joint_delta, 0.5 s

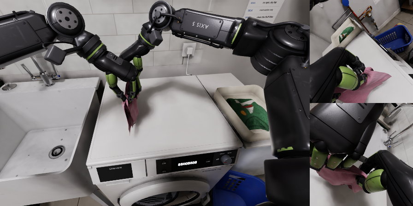R joints -66 146 80 81 -54 63 152, 528 -78 1052, -1 1 -100, 33 94 1, 0, tips 16 43 122, 21 58 125, 5 59 124, -12 55 122, -27 57 109. L joints 110 19 -91 82 134 -72 -47, 428 -42 1055, 0 0 -100, 32 95 0, 0, tips 15 -41 123, 22 -55 125, 4 -56 124, -12 -50 121, -28 -53 109. Torso joints 343. Base. Head -18 42. Camera 103 -27 1318, 71 -23 -67, -31 -95 0

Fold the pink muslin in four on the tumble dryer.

R525468439534537461467499t500506498i499495499m500498499r500500500l500500500 L495477489509486525518500t501491497i499507497m500502499r500499500l500500500 T498 B500500500
